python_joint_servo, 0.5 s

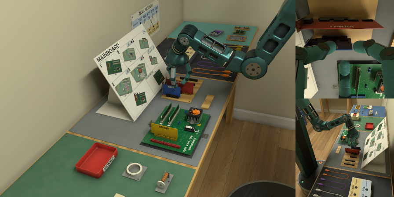R joints -18 17 100 -20 -82 -152, 513 97 87, 0 0 -100, -97 25 0, 33, tips 0 -25 153, 21 12 153, -21 12 153. Torso joints 734. Base. Camera -145 998 723, 57 -61 -54, -76 -65 -7
arm.servo_j([-0.307, 0.297, 1.746, -0.353, -1.437, -2.645])
arm.gripper.move(0.033)
arm.move_thumb(0.000, -0.025, 0.153)
arm.move_index(0.021, 0.012, 0.153)
arm.move_middle(-0.021, 0.012, 0.153)
torso.move(0.734)
base.move(0.000, 0.000, 0.000)

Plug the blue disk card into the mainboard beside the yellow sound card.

arm.servo_j([-0.312, 0.290, 1.723, -0.361, -1.406, -2.629])
arm.gripper.move(0.024)
arm.move_thumb(0.000, -0.020, 0.153)
arm.move_index(0.016, 0.009, 0.153)
arm.move_middle(-0.016, 0.009, 0.153)
